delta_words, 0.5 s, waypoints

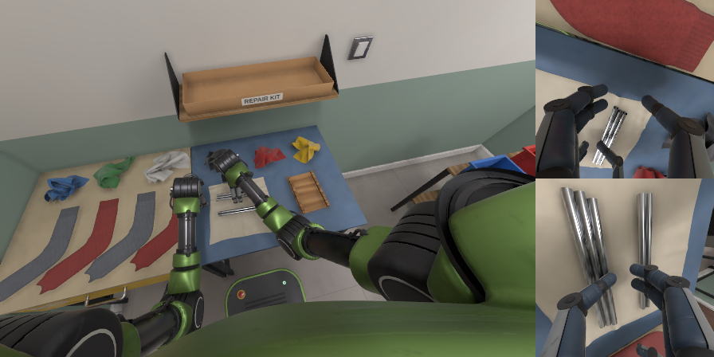R -134 788 385, 9 92 -39, 17 -40 -90, 18, tips 0 -20 147, 12 15 146, -12 16 147. L -291 762 373, -1 100 6, -43 -6 90, 46, tips 0 32 146, 12 -31 147, -12 -31 146. Base. Camera 1604, 0 85 53, 100 0 0

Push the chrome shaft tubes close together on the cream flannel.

R right 2 up 11 near 8 tipaway 0 close 1t500503499i500500500m500500500 L right 0 close 1t500500500i500500500m500500500 B500500500
